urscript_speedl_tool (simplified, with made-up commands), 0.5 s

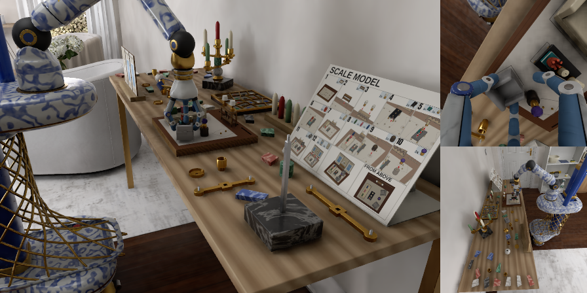R -114 398 1084, -1 100 0, 85 1 53, 64, tips 0 -38 148, 39 23 146, -32 19 147. Base. Camera 1231, 0 40 92, 100 0 0

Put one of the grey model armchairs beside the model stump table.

speedl(in_tool([0.000, 0.000, 0.014, 0.00, 0.00, 0.00]), a=5)
rq_move(167)
set_thumb([0.000, 0.000, 0.000])
set_index([0.000, 0.000, 0.000])
set_middle([0.000, 0.000, 0.000])
set_base([0.000, 0.000, 0.000])
